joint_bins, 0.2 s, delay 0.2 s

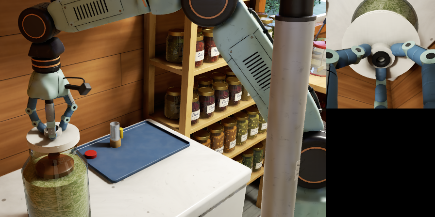R joints -36 28 76 -4 72 -53, 461 325 1137, 1 0 -100, 0 100 0, 32, tips 0 -23 144, 21 13 144, -21 13 144. Torso joints 312. Base. Camera -279 697 1562, 64 -64 -42, -70 -72 3

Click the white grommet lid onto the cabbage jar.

128 128 128 128 128 128 32 128 128 128 128 128 128 128 128 128 128 128 128 128
